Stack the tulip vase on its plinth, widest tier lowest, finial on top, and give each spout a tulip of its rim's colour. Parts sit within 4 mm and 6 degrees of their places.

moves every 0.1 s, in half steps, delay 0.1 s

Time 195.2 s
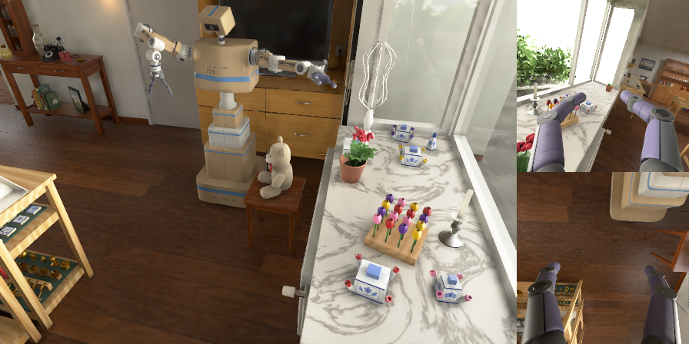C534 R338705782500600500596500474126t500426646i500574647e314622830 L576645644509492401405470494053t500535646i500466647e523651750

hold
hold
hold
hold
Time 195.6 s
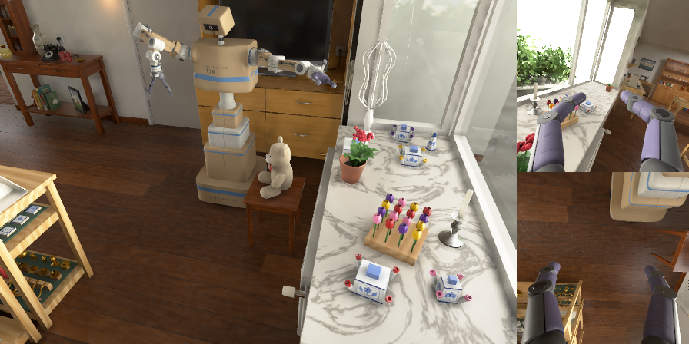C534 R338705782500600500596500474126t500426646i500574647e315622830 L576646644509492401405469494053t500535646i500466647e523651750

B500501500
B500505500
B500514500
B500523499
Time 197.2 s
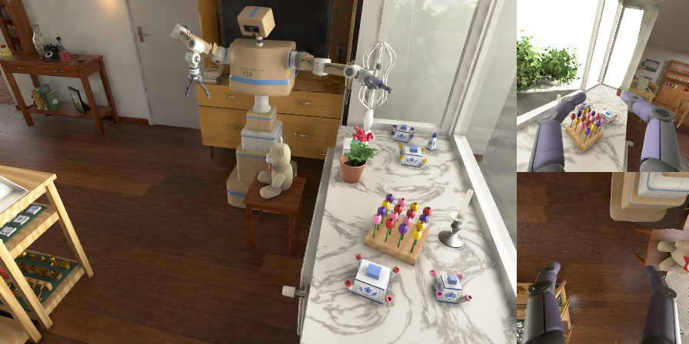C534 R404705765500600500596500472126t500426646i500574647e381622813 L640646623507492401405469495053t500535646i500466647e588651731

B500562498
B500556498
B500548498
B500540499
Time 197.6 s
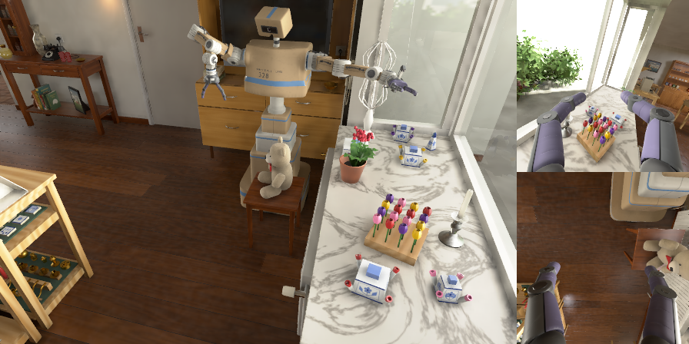C534 R429705758500600500596500472126t500426646i500574647e406622807 L664646615507492401405469496053t500535646i500466647e612651723

B500532499
B500523499
B500513500
hold
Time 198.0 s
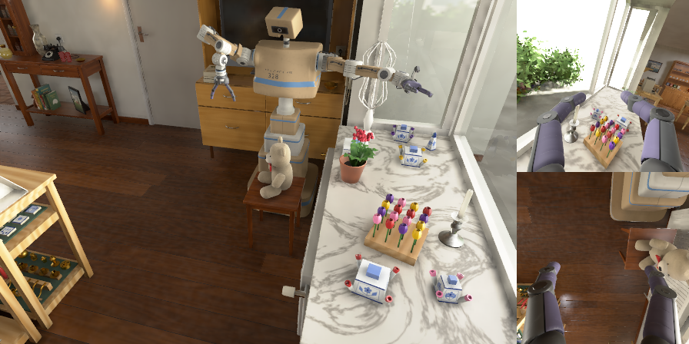C534 R442705755500600500596500471126t500426646i500574647e419622804 L676646610506492400405469496053t500535646i500466647e625651718

hold
hold
hold
hold
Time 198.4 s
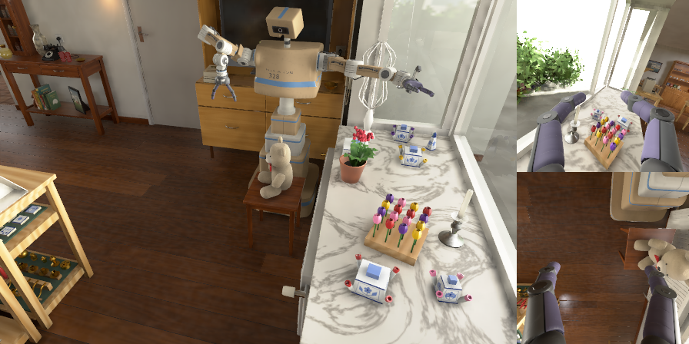C534 R443705755500600500596500471126t500426646i500574647e420622803 L677645610506492401405470496053t500535646i500466647e627651718

hold
hold
hold
L497496505
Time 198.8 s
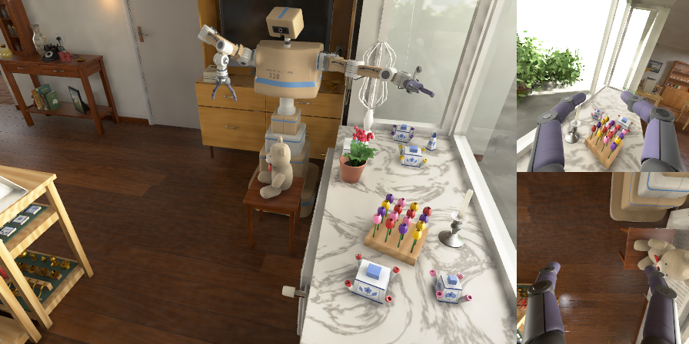C534 R443705754500600500596500471126t500426646i500574647e420622803 L678646610507492401405469496053t500535646i500466647e627651718

R501504503e497514493 L498502503e503512499
R501512503e492530490 L498512503e501524498
R499522502e490542489 L499520504e499532497
R498530503e492550487 L498526503e498538496
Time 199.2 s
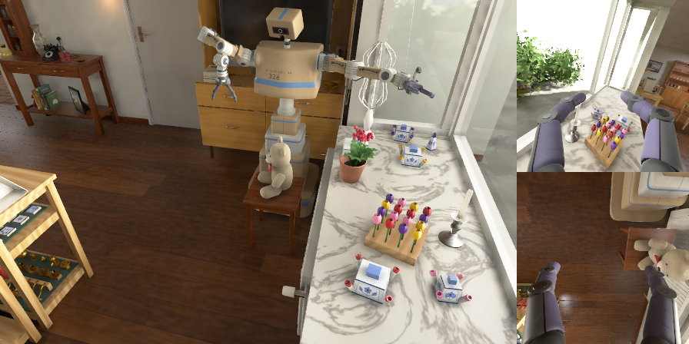C534 R443707754500600500596500471126t500426646i500574647e419625802 L677647610506492400405469496053t500535646i500466647e627653718

R498538503e492558487 L498536503e499548494
R499542502e492562487 L498542503e497552493
R501550503e491566485 L499550504e496558492
R501552503e492562487 L498548503e496556492
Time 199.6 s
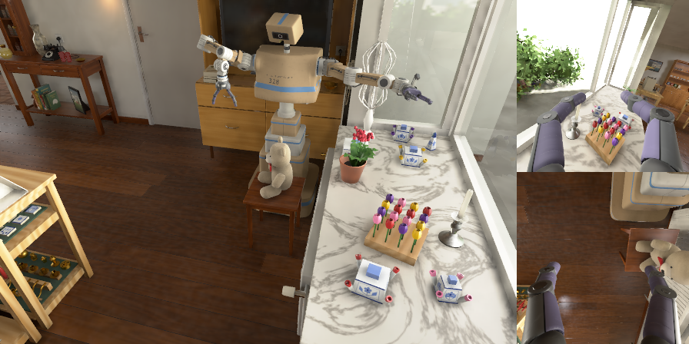C534 R443715754500600500596500471126t500426646i500574647e417636801 L677656610506493400405469496053t500535646i500466647e626662717

R499548504e495556489 L498546503e497554493
R498546503e497552491 L498544503500500500500e497552493
R499538502e498544492 L498536503e497546493
R501538503e500540493 L498534503e497544493
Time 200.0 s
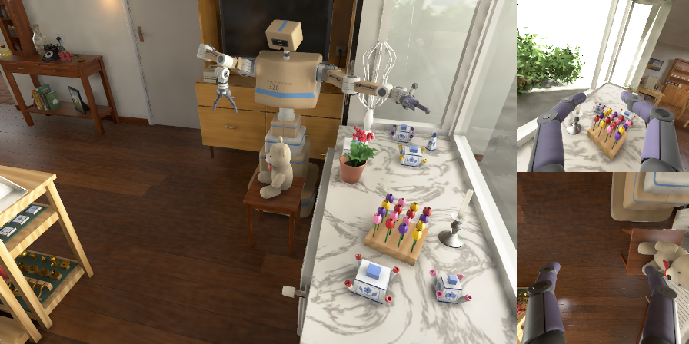C534 R443726754500600500596500471126t500426646i500574647e415648799 L677666610507493400405470496053t500535646i500466647e624674715

R501538503e500540493 L498536503e497544493
R501540503e500542493 L499538504e497546493
R499542502e500544493 L499540504e497548493
R499540502e500544493 L499538504e497548493
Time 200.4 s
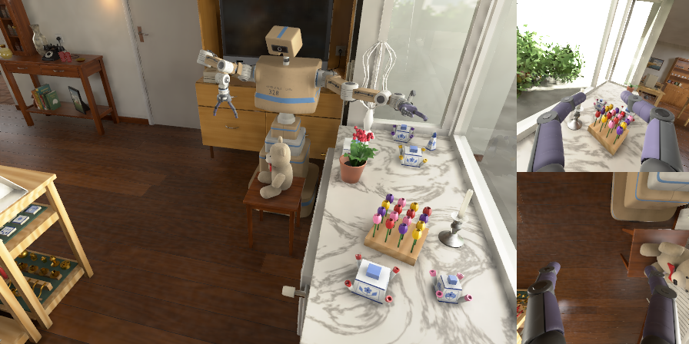C534 R443734754500600500596500471126t500426646i500574647e415657799 L677675610506493400405469496053t500535646i500466647e623683714

R499540502501500498500e498544492 L498540503e497550493
R501536503e498540492 L498534503e497546493
R501536503500500500500e500538493 L498534503e497542493
R499540504e498542492 L498540503e497546493
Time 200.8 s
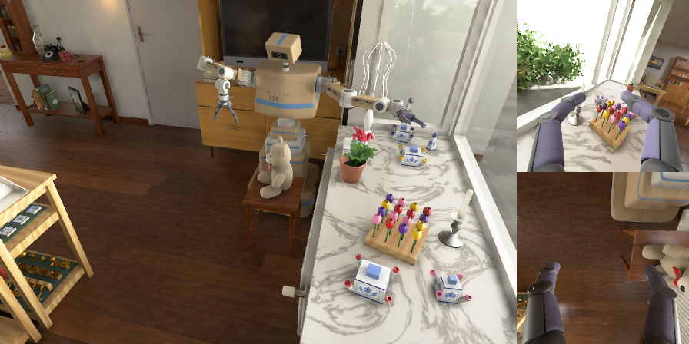C534 R443743754501600501596500471126t500426646i500574647e414666798 L677684610506493400405470496053t500535646i500466647e622692713

R498538503e497540493 L499536502e497544493
R499530502e499536494 L499528502e499538494
R501536503e500540493 L499534504e497544493
R501538503e498542492 L498536503e496546492
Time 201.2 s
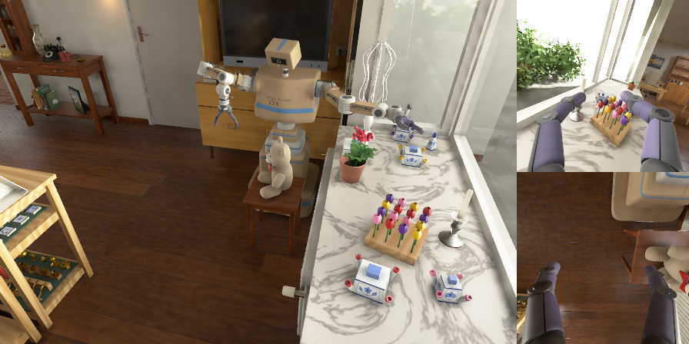C534 R443751754500600501596500471126t500426646i500574647e413674798 L677692610507493400405469496053t500535646i500466647e621701711

R499538502e498540492 L498536503e496546492
R499536502e498538492 L498532503e497542493
R501534503e500536493 L501530503e497538493
R501536503e499540494 L501534503e498544492
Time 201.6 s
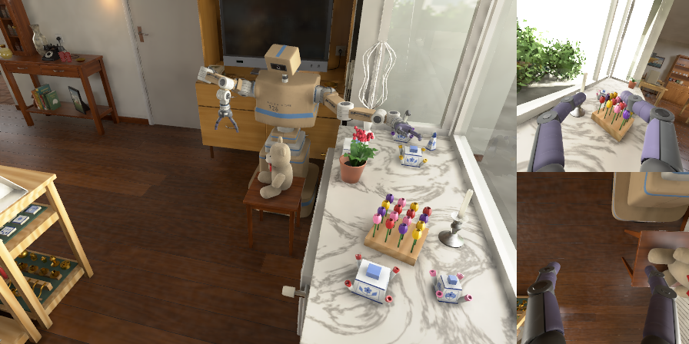C534 R443760754500600501596500471126t500426646i500574647e412682797 L677700610506493400405470496053t500535646i500466647e619710709

R499538502e497544493 L501538503e497548491
R499542502e497546491 L498540503e495550489
R501540503e497544491 L498538503e494548491
R501534503e497540493 L498532503e496544492
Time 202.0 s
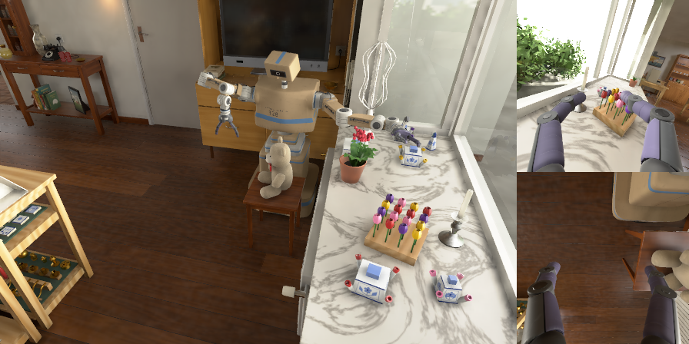C534 R443768754500600501596500471126t500426646i500574647e412691797 L677709610507493400405469496053t500535646i500466647e618720708

R501534503e497540493 L499532504e497544491
R499538502e497542493 L499534504e497546491
R499536502e497540493 L499532504e497546491
R501528503e499536494 L499526504e497542491
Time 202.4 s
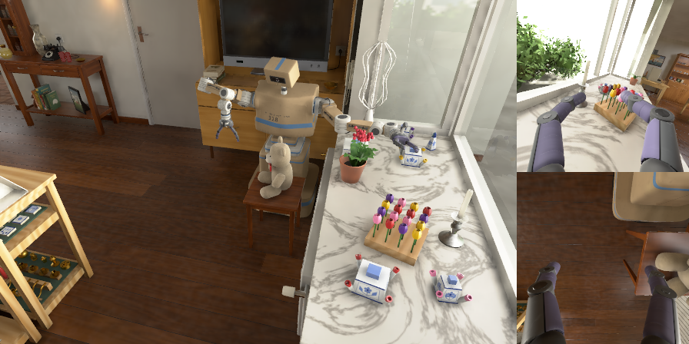C534 R443776754500600501596500471126t500426646i500574647e411700796 L677717610506493400405470496053t500535646i500466647e617729706

R501520503e499530497 L499516504e498534492
R501510503e499518497 L499506504e501522496
hold
R499498502499500502500 L501496503
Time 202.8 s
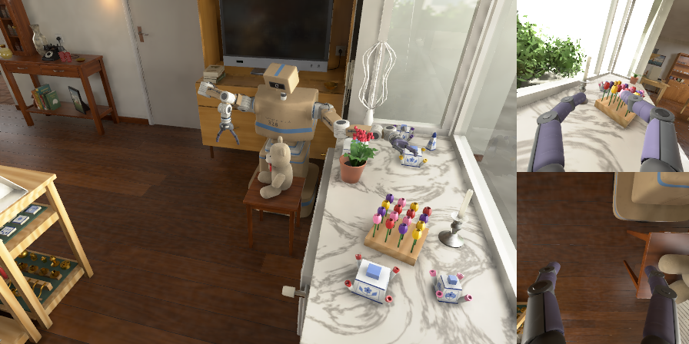C534 R443781754500600501596500471126t500426646i500574647e410706796 L677722610506493400405469496053t500535646i500466647e616735704

hold
R499502502500500500500
hold
L499498504
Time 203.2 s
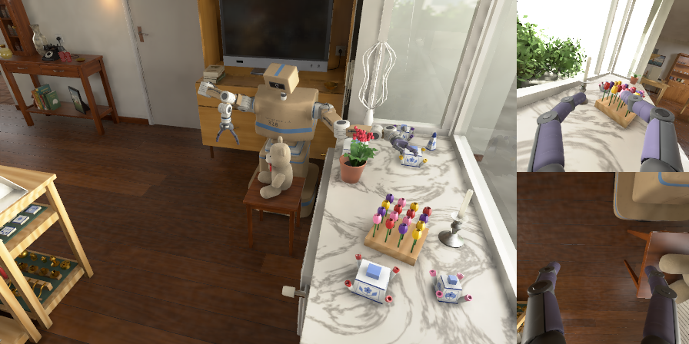C534 R443781754500600500596500471126t500426646i500574647e410706796 L677721610506493400405469496053t500535646i500466647e616735704

R501498503 L502506516499494502500
L506514528499486502500
L510522540501478503500
L515528550501470506500
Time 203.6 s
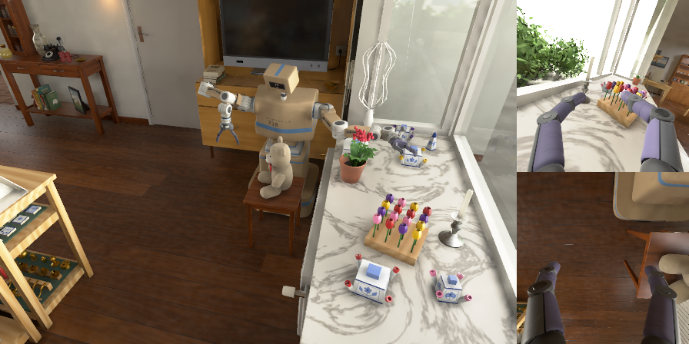C534 R443781755500600500596500471126t500426646i500574647e410706796 L678723613511492401405469492053t500535646i500466647e613736704

L519532558502466504500
L520532564505464503500
L523530568508464503500
L522524565508464503500
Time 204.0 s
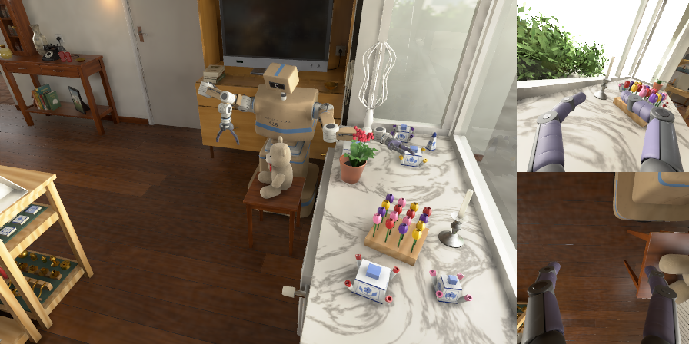C534 R443781755500600500596500471126t500426646i500574647e410706796 L683730625534495406411466470053t500535646i500466647e600741703

L524522566511464502500
L525518564514466504500
L528514564517466504500e478506505
L526512563518466505500e483494503
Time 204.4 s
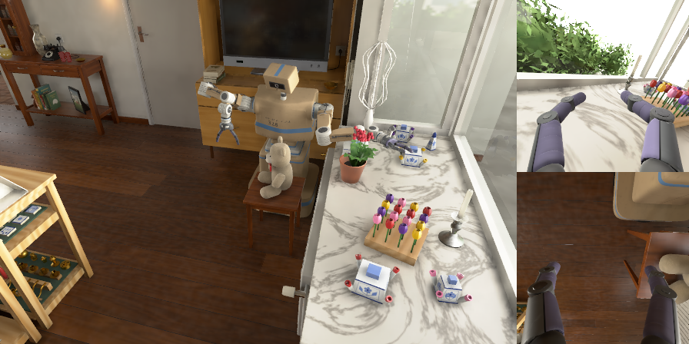C534 R443781755500600500596500471126t500426646i500574647e410706796 L688736639556503417422468446053t500535646i500466647e592747705

L528510564520468506500e487488501
L529506562522468507500e496480499
L530504560523470508500e504474498
L528502559525472509500e511466498
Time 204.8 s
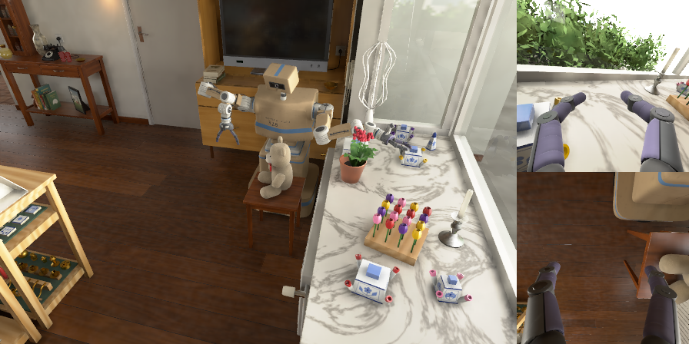C534 R443781755500600500596500471126t500426646i500574647e410706796 L694739652573515434438474426053t500535646i500466647e589744705

L530500560524474511500e511460498
L531500559524476514500e521456497
L532498557526478515500
L533498555527480518500
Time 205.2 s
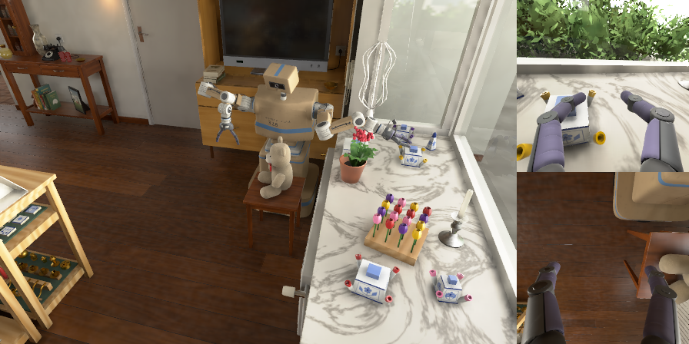C534 R443781755500600500596500471126t500426646i500574647e410706796 L701740665582531453455485412053t500535646i500466647e592736704

L529496550524484518500
L526500544521486516500
L522504531516490513500
L518508519511494509500
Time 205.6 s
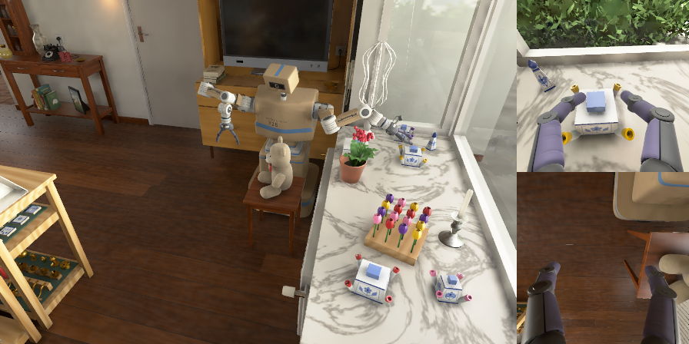C534 R443781755500600500596500471126t500426646i500574647e410706796 L707741676583548470468496405053t500535646i500466647e600727705

L511506512
hold
hold
hold
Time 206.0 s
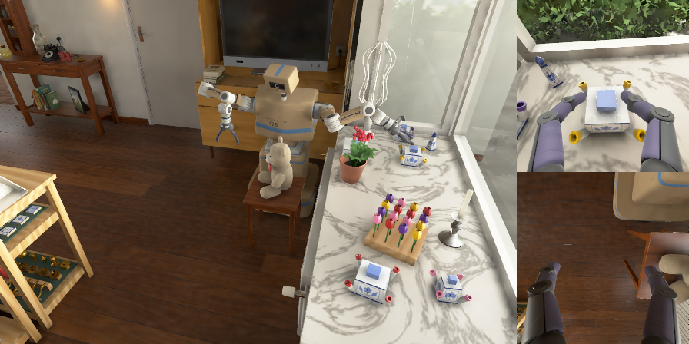C534 R443781755500600500596500471126t500426646i500574647e410706796 L710742678581553475470500405053t500535646i500466647e604725705

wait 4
L502498501
hold
L502500501
L502498501
hold
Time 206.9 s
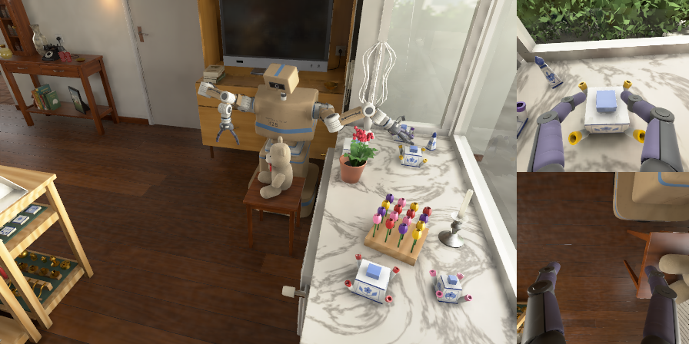C534 R443781755500600500596500471126t500426646i500574647e410706796 L710743678581552475470500405053t500535646i500466647e604725705

hold
L505514496502500501500
L511530490
L514540490
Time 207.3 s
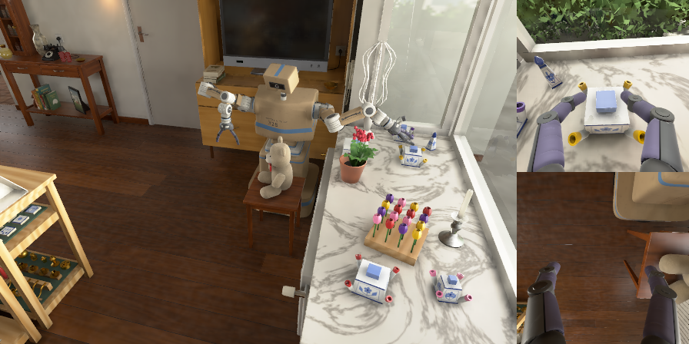C534 R443781755500600500596500471126t500426646i500574647e410706796 L710744678581553475470500405053t500535646i500466647e605726705

L512538496
L512534500
L510530499
L506514499
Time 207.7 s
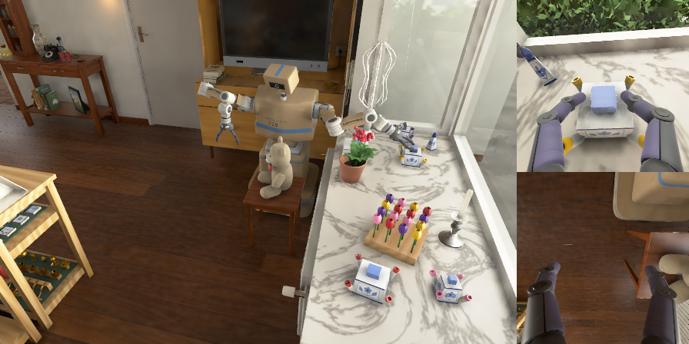C534 R443781755500600500596500471126t500426646i500574647e410706796 L713752676581553475470500405053t500535646i500466647e607731704

L502504501
hold
hold
Lt500495500i500505500
hold
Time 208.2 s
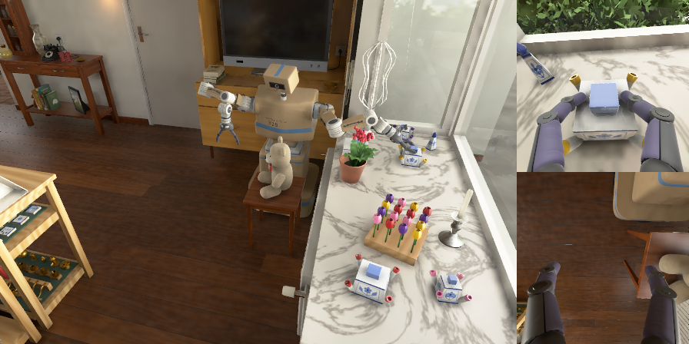C534 R443781755500600500596500471126t500426646i500574647e410706796 L714755676581553475470500405053t500535646i500466647e607733704

L499496502t500495500i500505500
Lt500494500i500506500
Lt500494500i500506500
Lt500494500i500506500
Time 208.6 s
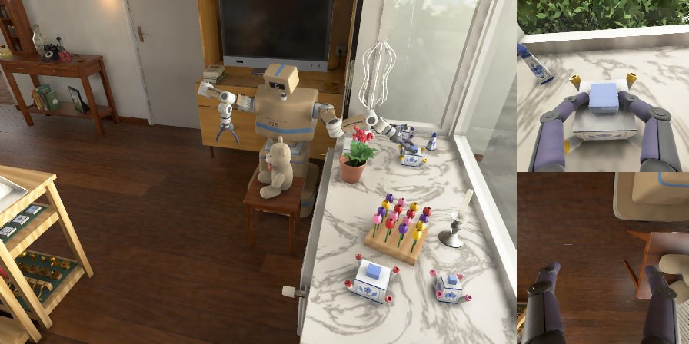C534 R443781755500600500596500471126t500426646i500574647e410706796 L714755676581553475470500405042t500529646i500471647e607733704

Lt500500499i500506500
Lt500491497i500513496
Lt500482494i500525491
Lt500474490i500533484
Li500532485
Lt500475491i500533485
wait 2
L499478502
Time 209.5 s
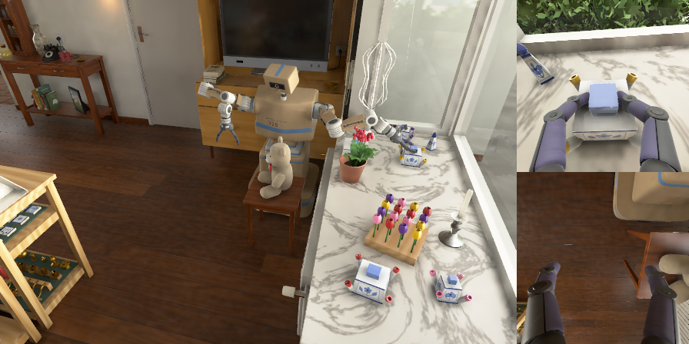C534 R443781755500600500596500471126t500426646i500574647e410706796 L714755676581553475470500405033t500526646i500476647e607733704

L498460499500502500500
L492450487500508500500
L483450472500514500500
L473452451498524499500
